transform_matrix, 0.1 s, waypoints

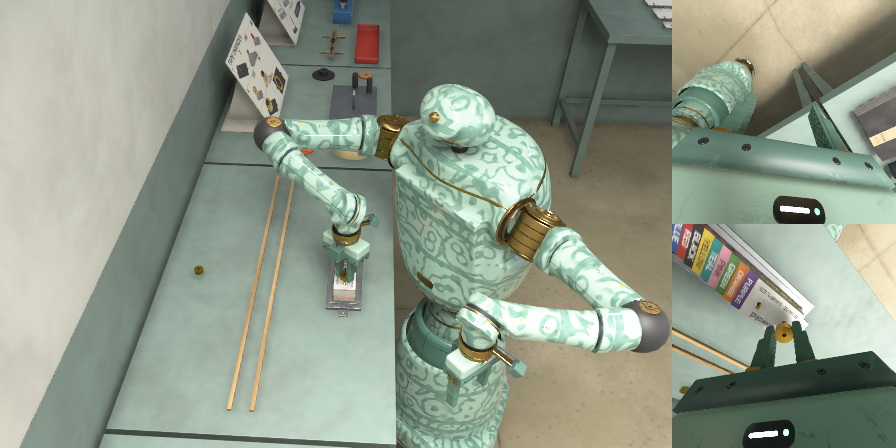R 350 -91 91, 0 0 -100, -22 98 0, 23. L 400 369 162, 0 0 -100, 100 0 0, 73. Base. Camera 1103 860 1251, -47 -62 -64, -80 60 1
right matrix: -0.975 -0.221 0.002 0.350 -0.221 0.975 -0.002 -0.091 -0.002 -0.002 -1.000 0.091; gripper: 0.023
left matrix: 0.000 1.000 -0.002 0.400 1.000 0.000 0.002 0.369 0.002 -0.002 -1.000 0.162; gripper: 0.073
base: 0.000 0.000 0.000

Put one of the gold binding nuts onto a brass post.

right matrix: -0.976 -0.220 -0.001 0.349 -0.220 0.976 -0.003 -0.093 0.002 -0.002 -1.000 0.079; gripper: 0.000
left matrix: -0.010 1.000 -0.003 0.400 1.000 0.010 -0.002 0.370 -0.002 -0.003 -1.000 0.162
base: 0.000 0.000 0.001
